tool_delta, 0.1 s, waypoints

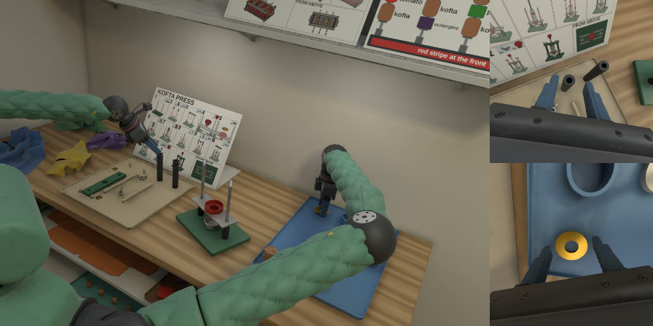R 367 814 1194, 0 100 0, -11 0 -99, 65. L -252 695 1310, 59 77 26, 40 0 -92, 40. Base. Camera 843, 5 48 87, 99 -11 0

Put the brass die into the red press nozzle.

R500500501499500499481 L500500500 B500500500
